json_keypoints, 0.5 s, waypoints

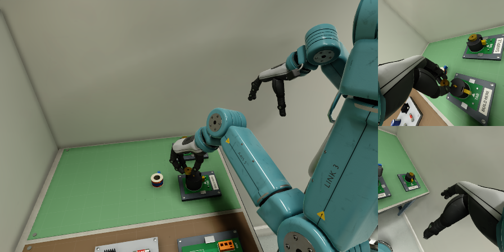R 346 26 1081, 0 0 -100, 100 0 0, 96, tips 15 -12 123, 21 106 124, 4 106 125. L 373 292 938, 0 0 -100, -85 -53 0, 16, tips 16 -29 124, 25 -60 126, 6 -59 125. Base. Camera -52 565 1434, 69 -45 -56, -56 -83 -1
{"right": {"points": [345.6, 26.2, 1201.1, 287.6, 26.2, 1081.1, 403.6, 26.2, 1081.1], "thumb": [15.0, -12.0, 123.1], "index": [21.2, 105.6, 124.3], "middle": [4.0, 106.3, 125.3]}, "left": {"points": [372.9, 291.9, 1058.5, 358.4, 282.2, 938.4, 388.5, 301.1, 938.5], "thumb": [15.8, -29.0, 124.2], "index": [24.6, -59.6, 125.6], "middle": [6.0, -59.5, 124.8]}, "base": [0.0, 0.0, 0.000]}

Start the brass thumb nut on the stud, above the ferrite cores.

{"right": {"points": [345.6, 26.7, 1201.3, 287.6, 26.7, 1081.4, 403.6, 26.7, 1081.3]}, "left": {"points": [372.4, 272.2, 1057.7, 363.5, 265.9, 937.8, 380.3, 277.9, 937.7], "thumb": [17.2, -42.0, 120.7], "index": [22.6, -51.3, 122.7], "middle": [6.4, -54.2, 122.5]}, "base": [0.1, 0.0, 0.000]}
